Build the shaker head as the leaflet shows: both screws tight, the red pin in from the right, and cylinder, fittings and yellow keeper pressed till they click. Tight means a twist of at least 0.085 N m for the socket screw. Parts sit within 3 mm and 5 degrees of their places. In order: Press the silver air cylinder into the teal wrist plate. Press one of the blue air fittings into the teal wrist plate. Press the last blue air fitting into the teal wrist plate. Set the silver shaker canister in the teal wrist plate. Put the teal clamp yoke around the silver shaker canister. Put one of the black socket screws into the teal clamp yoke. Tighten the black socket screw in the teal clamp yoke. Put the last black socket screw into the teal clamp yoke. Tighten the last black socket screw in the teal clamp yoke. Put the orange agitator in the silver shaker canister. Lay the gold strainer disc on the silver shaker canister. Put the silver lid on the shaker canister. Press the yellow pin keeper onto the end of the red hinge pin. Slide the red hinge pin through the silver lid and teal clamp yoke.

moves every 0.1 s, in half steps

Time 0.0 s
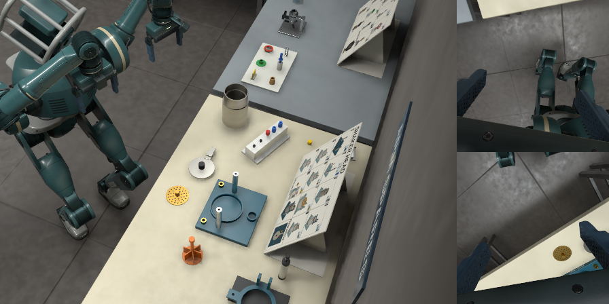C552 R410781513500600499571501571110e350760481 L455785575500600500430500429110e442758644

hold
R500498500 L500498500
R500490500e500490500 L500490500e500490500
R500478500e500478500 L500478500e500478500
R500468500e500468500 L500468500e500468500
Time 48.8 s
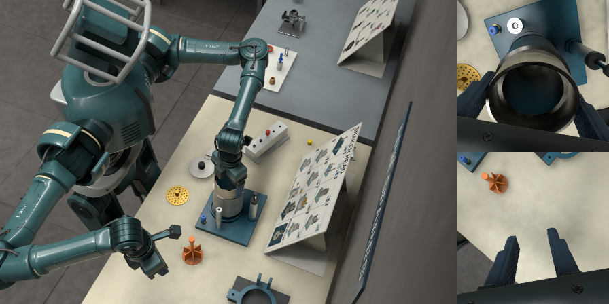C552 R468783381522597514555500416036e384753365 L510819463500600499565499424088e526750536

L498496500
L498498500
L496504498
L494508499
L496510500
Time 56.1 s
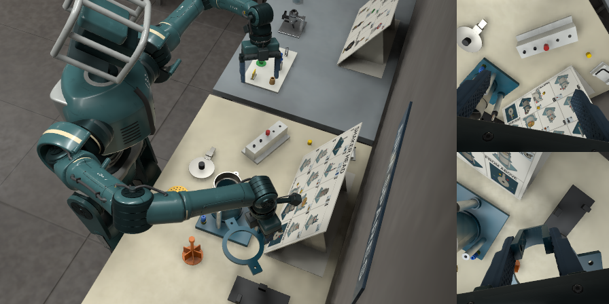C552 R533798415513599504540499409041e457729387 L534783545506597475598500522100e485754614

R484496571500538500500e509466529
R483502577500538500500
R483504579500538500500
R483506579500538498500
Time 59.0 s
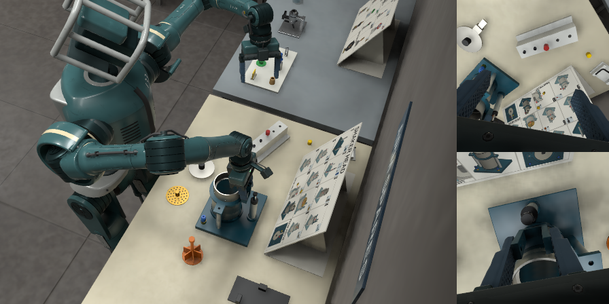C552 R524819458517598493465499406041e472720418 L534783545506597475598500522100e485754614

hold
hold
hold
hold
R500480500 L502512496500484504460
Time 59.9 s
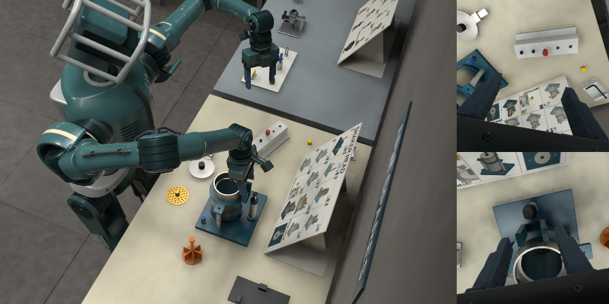C552 R523810458517598493465499406053e468716416 L534789543506597478589505545070e487754613

R455468439504498498500 L505526492501464508464
R442474421506496499500 L503526490503464508500
R441474419506496499500e426492405 L503526490503464508500
R440474421506498499500e421514395 L505528492501466508500
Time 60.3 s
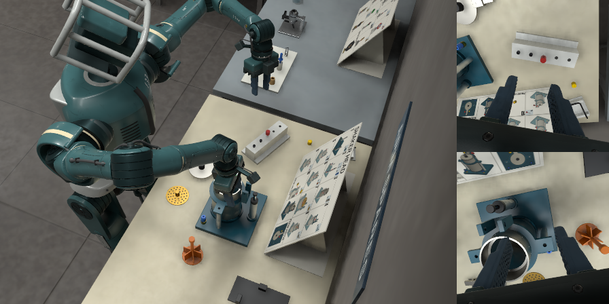C552 R512803443518598497467504406053e455711399 L535794541505598481573509568035e489754612

R440476421506498499500e415528396 L505528492501466506500
R443476419506496501500e409540401 L503528492503464506500
R443474419504496500500e403544415 L503526490503464506500
R440474421504496498500e396552422 L505526492503464506500e513494491
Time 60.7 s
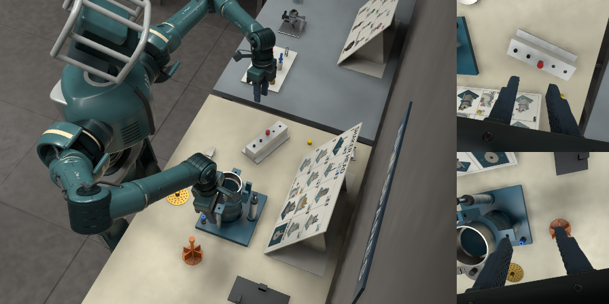C552 R500798425519598502469508405053e435719378 L536800539505599484552511584034e491754610

R440474421504498498500e393552436 L505526492503464506500e511492491
R443476419506498501500e391552449 L505526492501464506500
R443476419506496501500e394564460 L503528492501464506500
R443474419504496500500e397566470 L503528492503464506500
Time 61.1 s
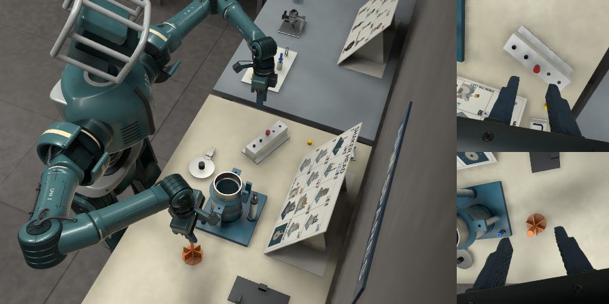C552 R487792408521598507472513405053e411731366 L537806538504599486527512596034e494753608

R441474419504498500500 L503526492504464504500
R440474421504498498500 L505526492504464504500
R440474421506496499500 L505526492502464504500
R443474419506496501500 L505528492504464504500
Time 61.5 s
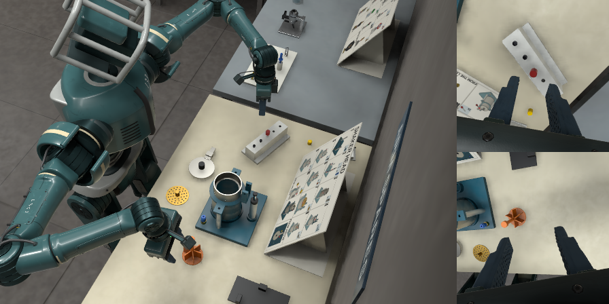C552 R475786391522597512474517405053e391746364 L538812536504599490500510599034e497754606

R446476423504498500500 L503528492504464504500
R465484452502498500500 L503526490504464502500
L503526492504464502500
L505528492502464504500
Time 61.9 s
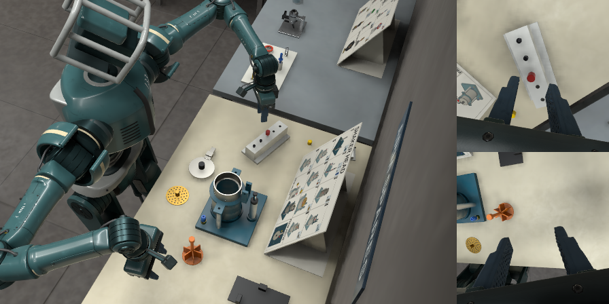C552 R467783381522596514476520405053e383753365 L538817534503600493476508597034e500755603

L505528492502464504500
L505526492504464502500
L503526492504464502500e516496482
L505528491504462502500e518500484
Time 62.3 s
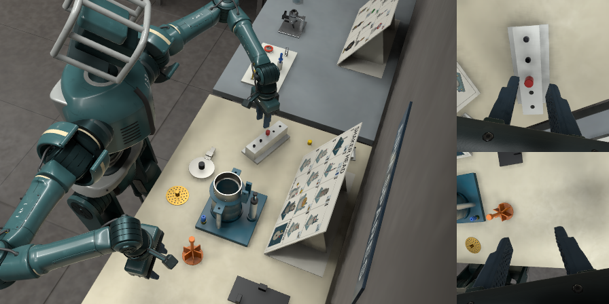C552 R467783381522597514476519405053e384753365 L539823533502600496451505587034e504755600

L505526492504462500500e516504482
L503528492504464500500
L505526492502464500500
L505526492502464502500
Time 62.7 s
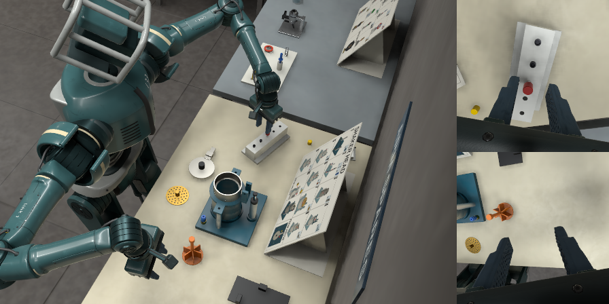C552 R467783381522597514476519405053e384753365 L540830531502600499426502568034e507756597

L503526492504466502500
L501516494502480500500
hold
hold
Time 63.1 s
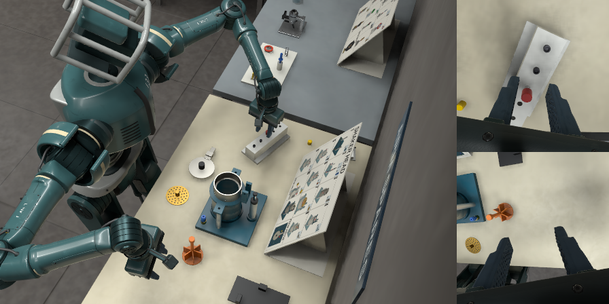C552 R467783381522597514476519405053e384753365 L541833530501600501417501555034e509757595

L500500500500500500500
L502500500
L500510502
L498528504498500502500
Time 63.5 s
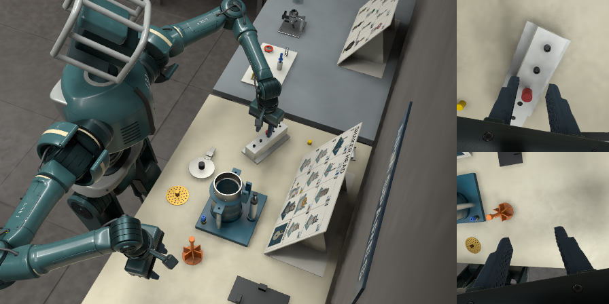C552 R467783381522597514476519405053e384753365 L541834530501600501416501555034e509758595

L496538502
L494536495
L493528491
L495522493
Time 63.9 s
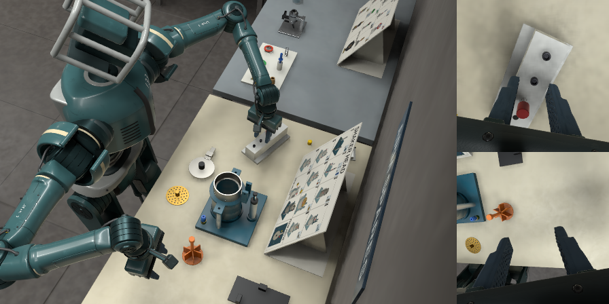C552 R467783381522597514476519405053e384753365 L540842529500600500416500555034e510760593

L498514496
hold
hold
hold
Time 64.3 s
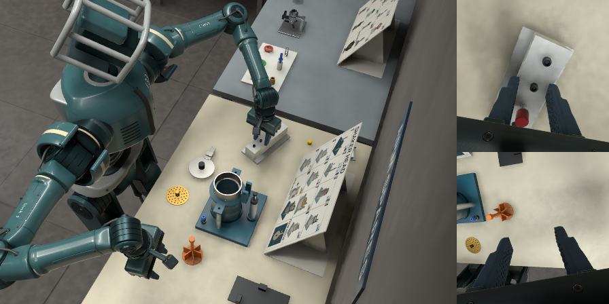C552 R467783381522597514476519405053e384753365 L540843529500600500416500555034e510761593

L500500500500500500466
hold
hold
hold
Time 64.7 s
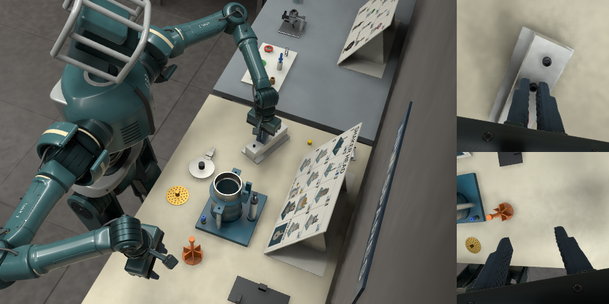C552 R467783381522597514476519405053e384753365 L540843529500600500416500555010e510761593

hold
hold
L500486500
L500464500
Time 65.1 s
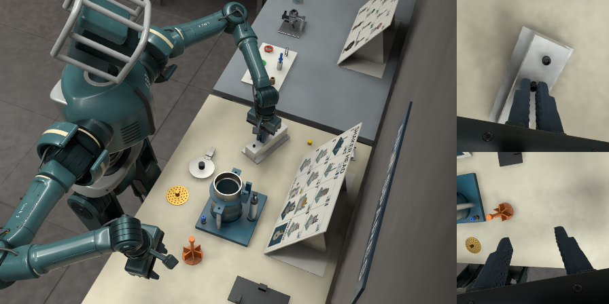C552 R467783381522597514476519405053e384753365 L540841529500600500416501555009e510761593

L490450481500502500500e504478496
L474450447500506500500
R500500498 L465452422502508500500
L461454413502508500500
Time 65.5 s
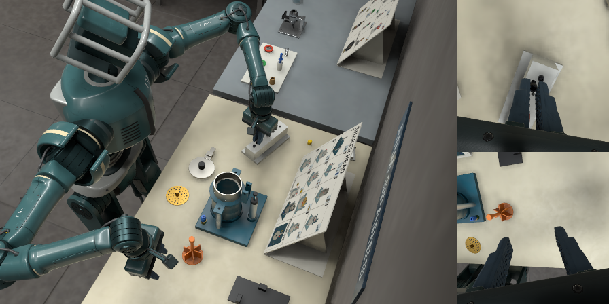C552 R467783381522597514476519405053e384753365 L534831516501600500419501558009e514757588

L461454413500508502500
L461454415500510502500
L463454415500510500500e532476427
L463454413500508500500e529474425
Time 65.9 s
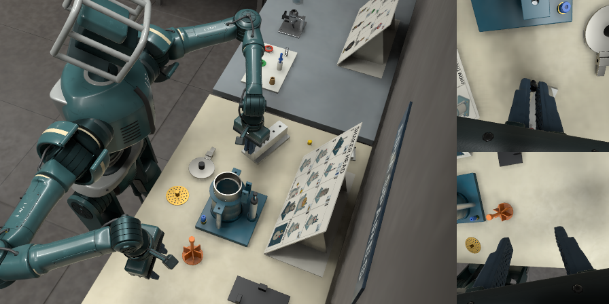C552 R467782381521597514476519405053e384752365 L526820498500600500423500564009e521753574

L461454413500508500500e524472416
L461456415500510500500
L463454413500510500500
L463454413500508500500
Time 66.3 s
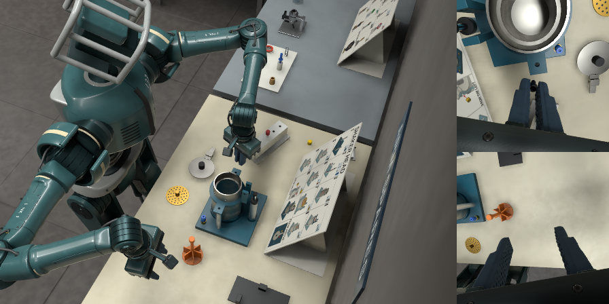C552 R467783381522597514476519405053e384753365 L518811479500600501427500569009e525748555

L463454413500508500500
L461456413498508500500
L461456413498508500500
L463454413500510500500
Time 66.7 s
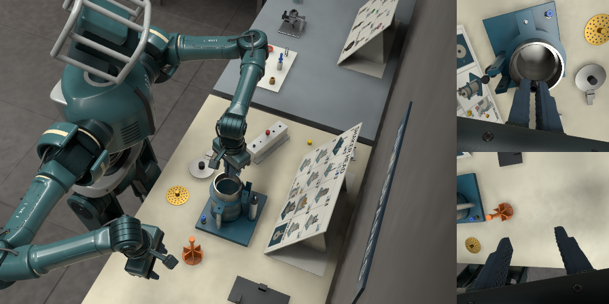C552 R467783381522597514476519405053e384753365 L509801460500600500432500573009e525743536

L465462420500510500500
L468478426498508500500
L478512447
L489558473
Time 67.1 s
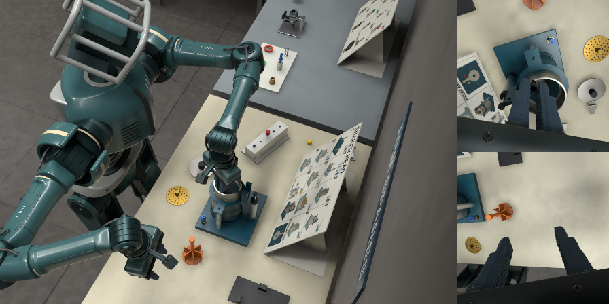C552 R467783381522597514476519405053e384753365 L503800446500600500435500576009e521741520

L497592492
L500604500500502502500
L500580502
L500540500
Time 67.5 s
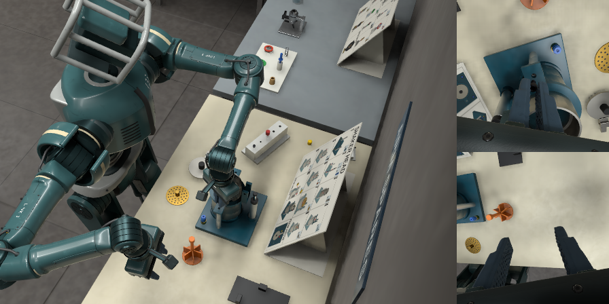C552 R467783381522597514476519405053e384753365 L503818446499600500436499577009e522751518

hold
hold
hold
L500502502
L498508502
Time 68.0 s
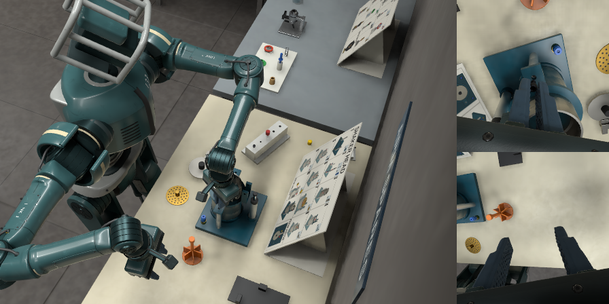C552 R467783381522597514476519405053e384753365 L503819446499600500436499577009e522752518

L498512502
L498514500
L498514500
L500514500
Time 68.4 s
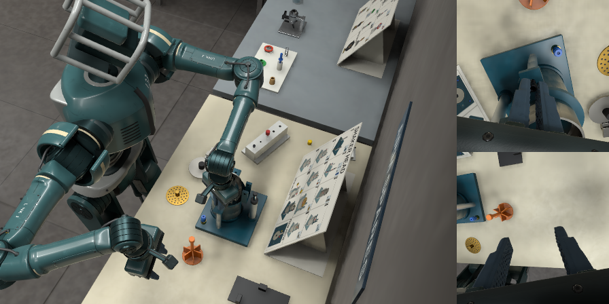C552 R467783381522597514476519405053e384753365 L503822446499600500436499577009e522753518

L500514500
L500514500
hold
L500504500
hold
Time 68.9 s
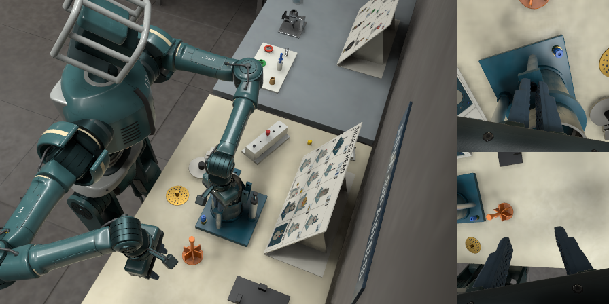C552 R467783381522597514476519405053e384753365 L503823446499600500436499577009e522754518

hold
L500504500500544500500
L500504500500588500500
L500504498500604500500e498498496
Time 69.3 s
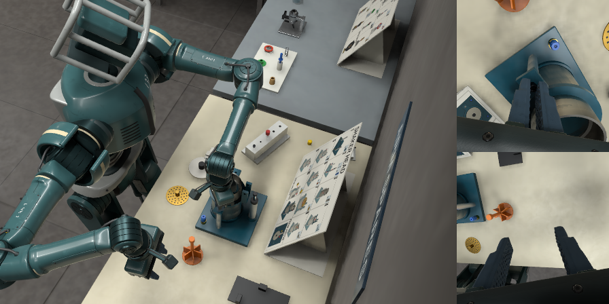C552 R467783381522597514476519405053e384753365 L503823446500600500471500596009e522755518

L500504498500606500500
L500504498500608500500
L500504498500608500500
L500504500500608502500
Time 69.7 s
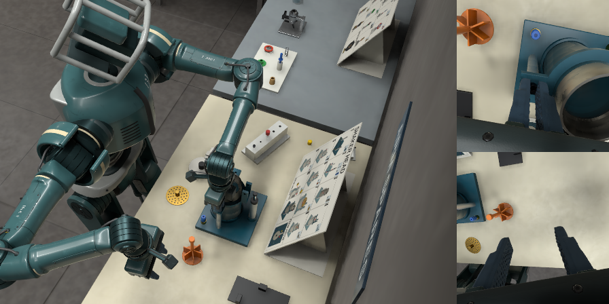C552 R467783381522597514476519405053e384753365 L503823446500600500547500588009e522754518

L500504500500608502500
L500502500500608500500
L500502500500606500500
L500502500500606500500
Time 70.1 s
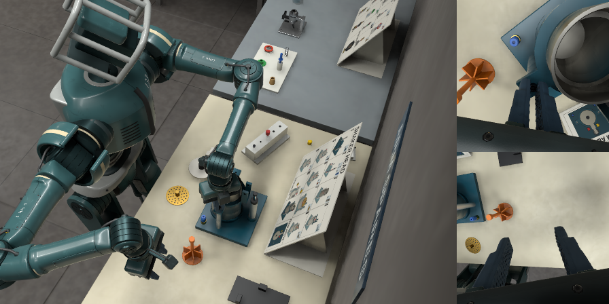C552 R467783381522597514476519405053e384753365 L503824446500600500596500529009e522755518

L498502500500608500500
L498502500502608500500
L498502500502606500500
L500502500500606500500
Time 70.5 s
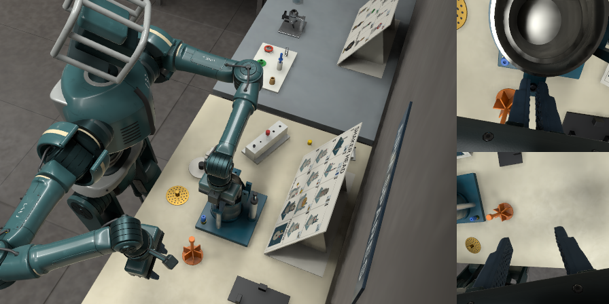C552 R467783381522597514476519405053e384753365 L502824446500600500588500452009e522756518

L500502500500608502500
L500502500500606502500
L500502500500606500500e500498500
L500502502500606500500
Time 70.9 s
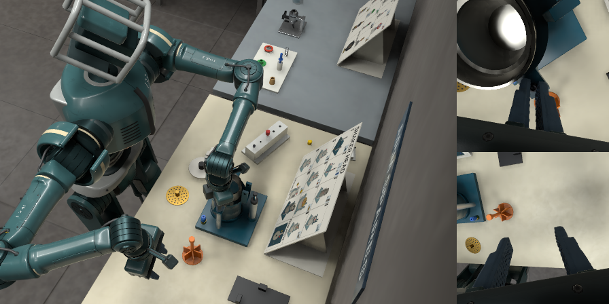C552 R467783381522597514476519405053e384753365 L502824446500600499527499404009e522756518

L500502502502608500500
L500502502502606500500
L500502502500606500500
L500502502500606500500
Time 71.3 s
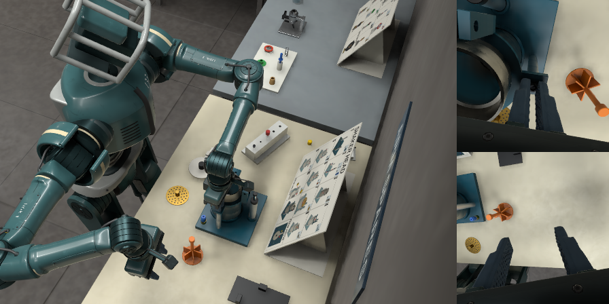C552 R467783381522597514476519405053e384753365 L502824446500600499451499413009e522756518

L500500502502606500500
L500500502502606500500
L500500502502606500500
L500500502502606500500
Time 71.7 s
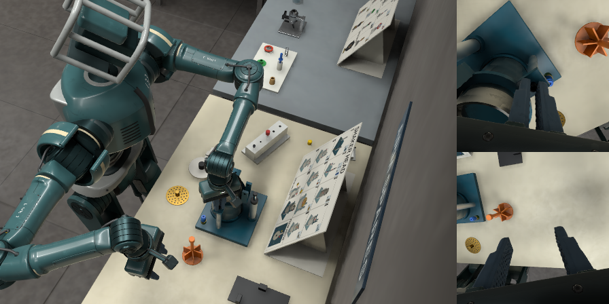C552 R467783381522597514476519405053e384753365 L503824446500600499404500473009e522756519

L500500500502600500500
L500500500502564500500
hold
hold
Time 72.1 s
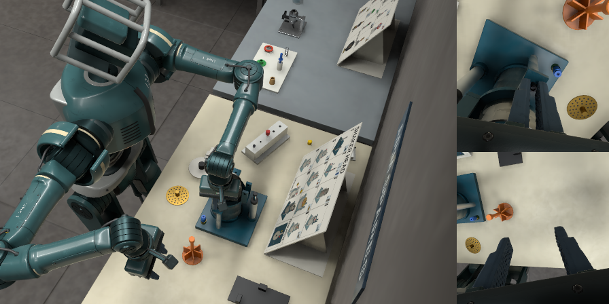C552 R467783381522597514476519405053e384753365 L503824446500600500401500511009e522757518

hold
L500500502500500500514
L500500502500500500505
L500500500
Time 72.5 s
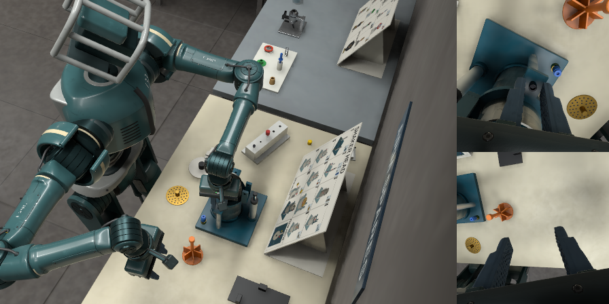C552 R467783381522597514476519405053e384753365 L503824447500600500401500511015e522757518

hold
hold
hold
L500500500500476500500
L500500500500430500500e500496500
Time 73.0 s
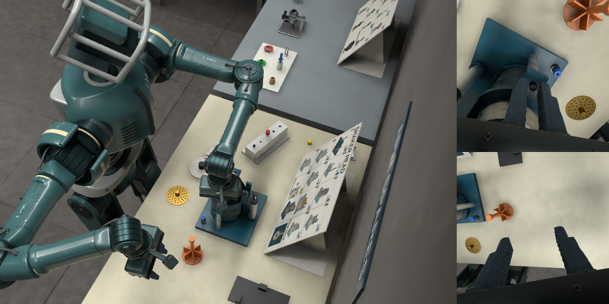C552 R467783381522597514476519405053e384753365 L503824447500600500400500509014e522757518

L500500500498398500500
L500500500498388500500
L500500500500388500500
L500500500500388500500
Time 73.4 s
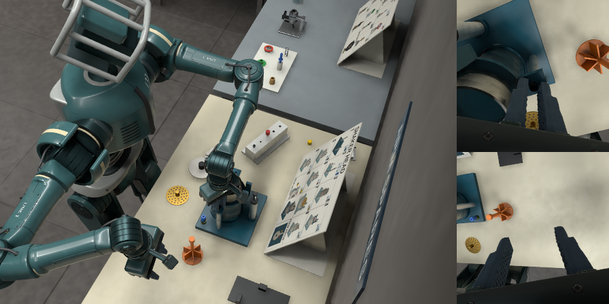C552 R467783381522597514476519405053e383752365 L503824447500600500427499432014e522756519

L500500500500386500500e498494498
L500500500500386500500
L500498498500388500500
L500498498500388500500
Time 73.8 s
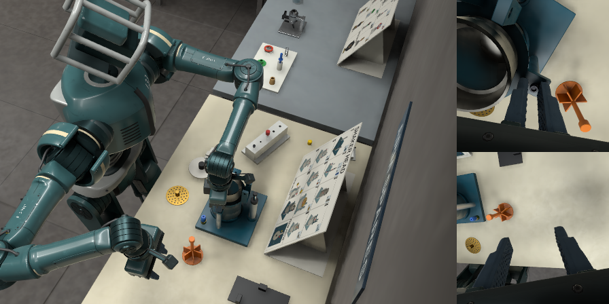C552 R467783381522597514476519405053e384753365 L503824446499600500501500400014e522755518

L500500500500386500500
L500500500500386498500
L500500500500388498500
L500500500498388500500
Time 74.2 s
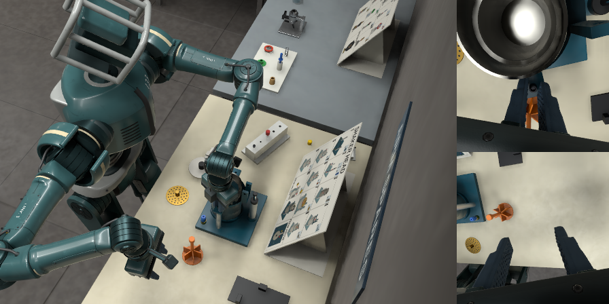C552 R467783381522597514476519405053e384753365 L503823446500600500575500434014e522755518

L500500500498386500500
L500500500500386500500
L500500500500388500500
L500500500500388500500
